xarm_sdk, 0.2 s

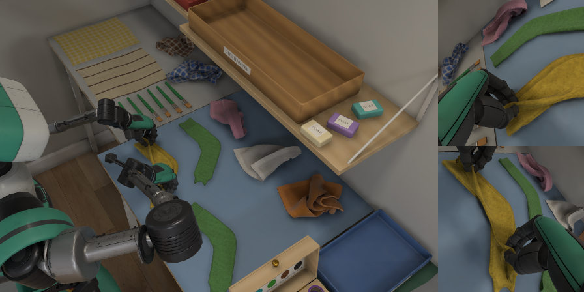R 448 -20 25, 0 -1 -100, 94 34 -1, 0, tips 15 45 122, 20 58 125, 4 56 124, -12 52 122, -27 54 109. L 505 170 26, 0 0 -100, -100 -4 0, 0, tips 17 -44 122, 21 -59 125, 4 -57 124, -12 -53 122, -27 -55 109. Base. Camera 144 -751 1092, 39 54 -75, 82 -58 1
right.set_servo_cartesian([447.8, -19.9, 24.8, -179.6, 0.6, 109.8])
right.set_gripper_position(0)
right.move_thumb(15.4, 45.1, 121.9)
right.move_index(20.4, 57.8, 125.4)
right.move_middle(4.2, 56.1, 124.1)
right.move_ring(-12.0, 52.3, 121.8)
right.move_little(-27.2, 53.9, 108.9)
left.set_servo_cartesian([505.0, 170.3, 25.7, 180.0, 0.1, -87.9])
left.set_gripper_position(0)
left.move_thumb(16.6, -43.6, 122.4)
left.move_index(21.3, -58.8, 125.1)
left.move_middle(3.7, -57.0, 124.3)
left.move_ring(-12.2, -53.4, 121.5)
left.move_little(-27.3, -55.3, 109.4)
base.move(0.0, 0.0, 0.0)

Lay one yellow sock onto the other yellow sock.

right.set_servo_cartesian([447.8, -20.3, 21.7, -179.6, 0.6, 109.8])
right.move_thumb(17.7, 58.1, 116.0)
right.move_index(19.9, 44.8, 120.4)
right.move_middle(4.4, 52.3, 122.3)
right.move_ring(-12.1, 53.1, 121.8)
right.move_little(-28.0, 54.1, 108.9)
left.set_servo_cartesian([504.8, 169.8, 22.6, 179.9, 0.1, -87.9])
left.move_thumb(17.8, -57.9, 116.1)
left.move_index(20.5, -47.9, 121.1)
left.move_middle(4.0, -52.9, 122.4)
left.move_ring(-12.2, -53.4, 121.6)
left.move_little(-27.2, -56.0, 109.4)
